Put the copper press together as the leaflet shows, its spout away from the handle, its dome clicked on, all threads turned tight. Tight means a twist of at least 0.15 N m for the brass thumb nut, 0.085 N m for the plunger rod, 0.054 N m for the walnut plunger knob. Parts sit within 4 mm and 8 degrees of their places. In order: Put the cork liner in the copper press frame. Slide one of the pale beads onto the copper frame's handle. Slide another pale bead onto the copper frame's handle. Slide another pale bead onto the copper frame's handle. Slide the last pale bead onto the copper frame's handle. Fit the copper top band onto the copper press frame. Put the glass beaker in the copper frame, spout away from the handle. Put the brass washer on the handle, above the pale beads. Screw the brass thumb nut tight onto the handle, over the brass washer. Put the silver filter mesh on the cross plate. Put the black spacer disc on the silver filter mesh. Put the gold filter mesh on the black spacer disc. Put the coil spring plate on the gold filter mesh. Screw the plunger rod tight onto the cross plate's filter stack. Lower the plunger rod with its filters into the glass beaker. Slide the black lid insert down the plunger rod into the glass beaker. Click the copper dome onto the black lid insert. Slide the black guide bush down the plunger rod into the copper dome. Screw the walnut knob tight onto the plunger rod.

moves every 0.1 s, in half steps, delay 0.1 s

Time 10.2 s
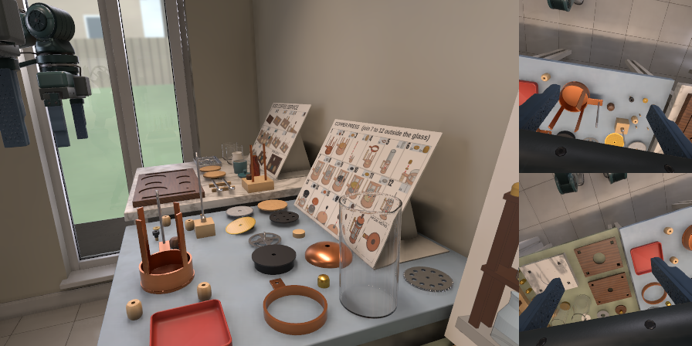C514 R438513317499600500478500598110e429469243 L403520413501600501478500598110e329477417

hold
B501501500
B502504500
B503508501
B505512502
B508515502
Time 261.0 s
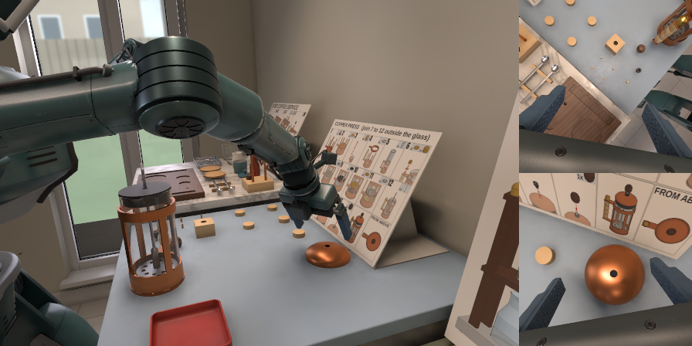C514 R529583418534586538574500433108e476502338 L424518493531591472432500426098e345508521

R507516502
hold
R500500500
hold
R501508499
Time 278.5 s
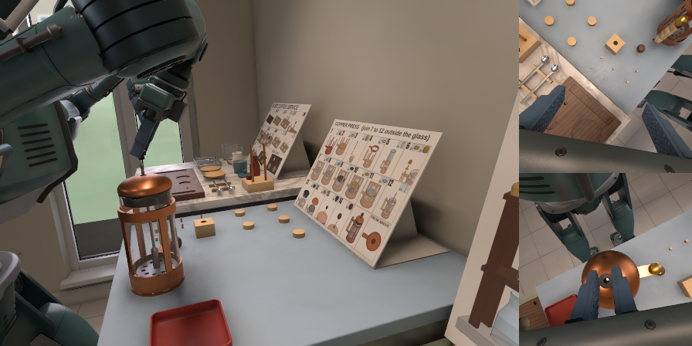C514 R438528401448586498496500600017e472485327 L424518492531591472432500426098e345508521

R500526500e501506499
R500536500e504514499
R501536499
R503526500
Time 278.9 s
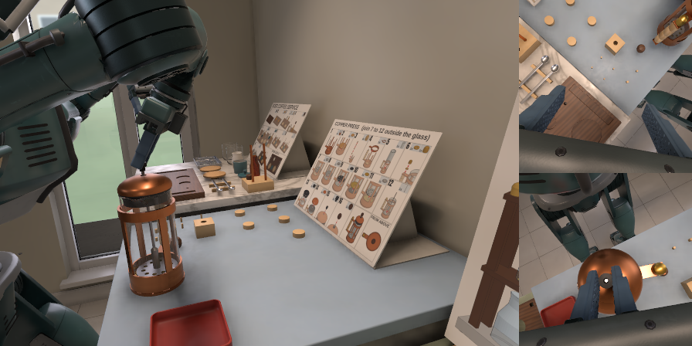C514 R438536401448586498496500600017e472487326 L424518492531591472432500426098e345508521

R501514501
R500504500
hold
hold
R500500500500500500513 L503488500500492500500
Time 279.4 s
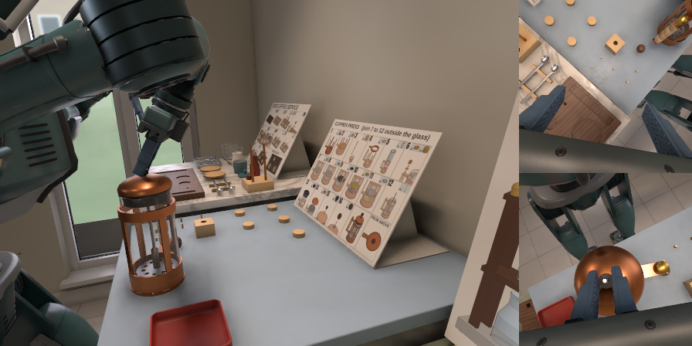C514 R438537401448586498496500600017e473488326 L424518492531591472432500426098e345508521

R500498500 L507476496501484501500
R506478500 L522472485501476501500
R511458506501498499500 L534474475501468501500
R507454534501492499500 L542486469501464501500
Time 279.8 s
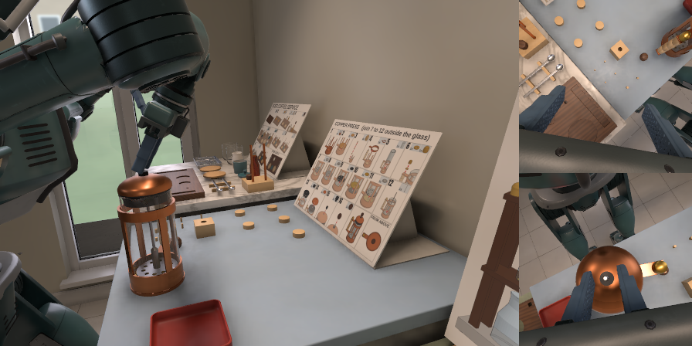C514 R439531402449586498495499600030e472487327 L429512489535591479449500414098e351504522

R499464566499486499500e498478581 L544498468500464500500
R495478592499482499500e494482609 L542514472500466497500
R496496602501482499500e488494617 L535524476500468497500e520484501
R496518602501480499500e482510617 L522528483499474499500
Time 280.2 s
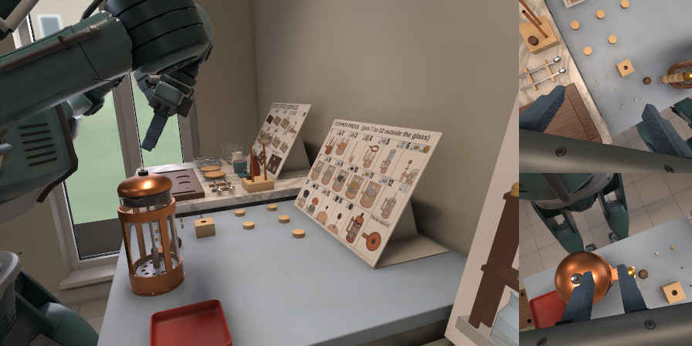C514 R438527422450586491482500598030e471483348 L438516483540591489472500404098e358500523

R496540593501482499500e480524608 L510522493499482499500
R498568575500482500500e482538590 L503514500499490499500
R499590552500482500500
R500604527501482499500
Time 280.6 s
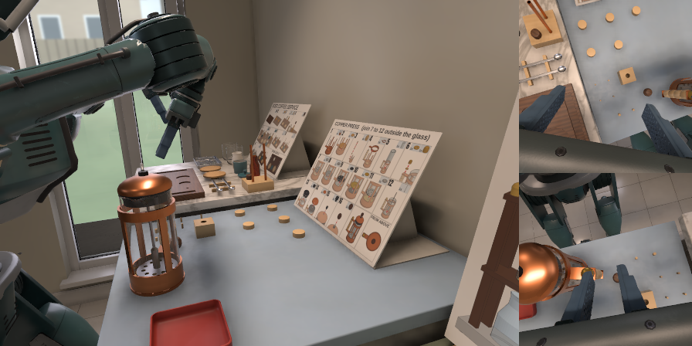C514 R438540436452586484469500595030e467491369 L439518482541591491479500402098e358500523

R502610511501482499500
R503610503500482500500
R501610499500482500500
R501610499500482500500e491552522
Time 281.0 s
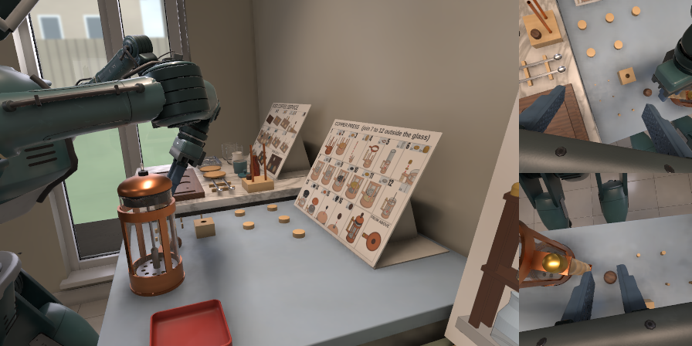C514 R438567437454586477455500589030e466505374 L439518482541591491478500402098e358500523

R501602499499482501516
R501582499499486501500
R501556499500490500500
R501528499
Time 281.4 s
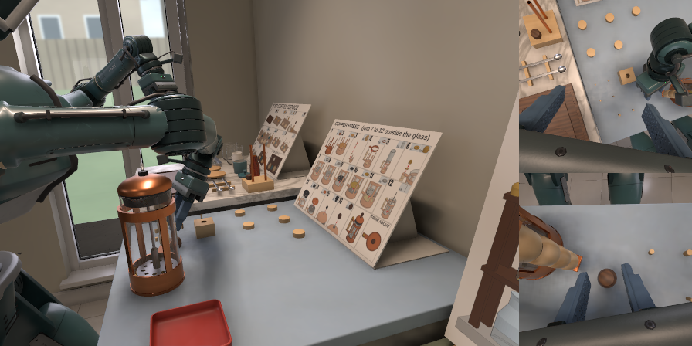C514 R438582436456585472447500585046e463514379 L439518482541591491478500402098e358500523

hold
R500500500
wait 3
R501518499
R503536497
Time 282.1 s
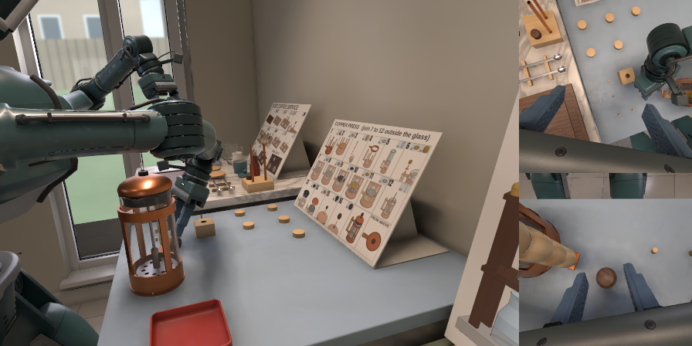C514 R438583436457586472446500584046e463516379 L439518482541591491478500402098e358500523

R500540497
R500532500
R500520500
hold
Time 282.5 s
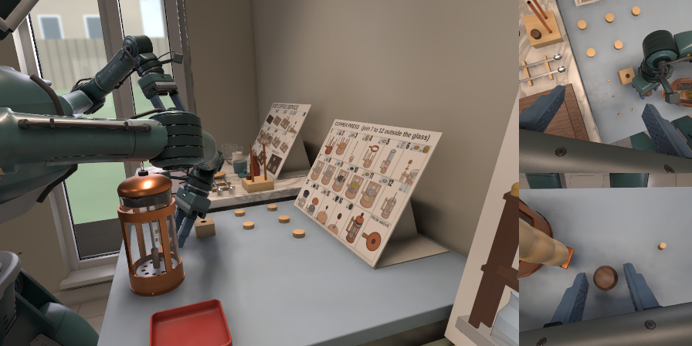C514 R438591436456586472446500584046e462520380 L439518482541591491478500402098e358500523

hold
R500500500500500500464
hold
hold
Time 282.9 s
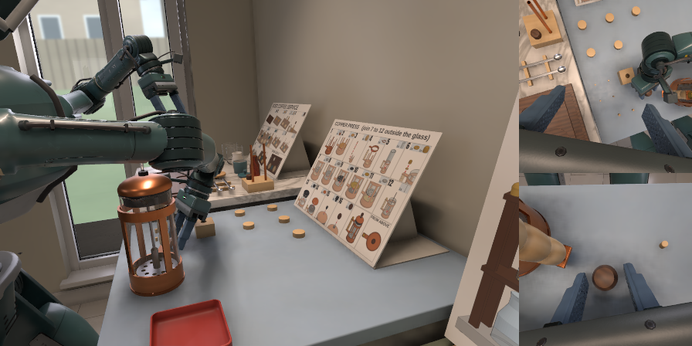C514 R438591436457586472446500584039e462520380 L439518482541591491478500402098e358500523

hold
hold
hold
R503498500
R513486496500504500500
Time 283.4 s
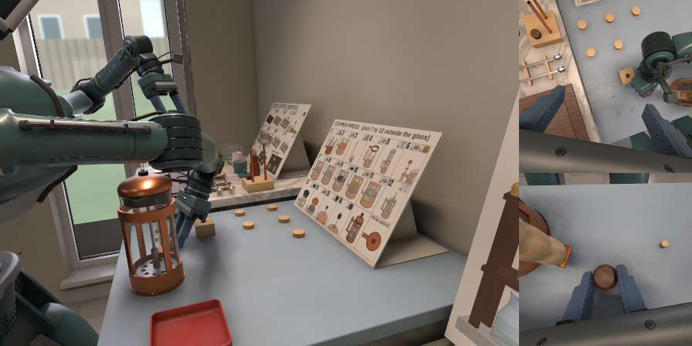C514 R439591436456586472446500584029e462520380 L439518482541591491478500402098e358500523

R530476491500508500500
R562478484500514500500
R589484478500522500500
R602488475500526500500
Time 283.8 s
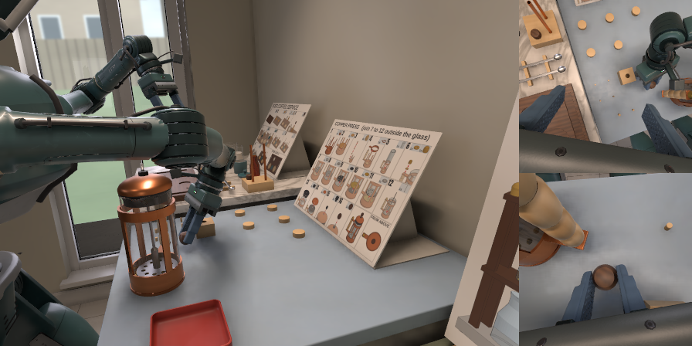C514 R451587433454586477456500590029e466518374 L439518482541591491478500402098e358500523

R597490476500524500500
R574492481500518500500
R552496485500514500500
R527498494
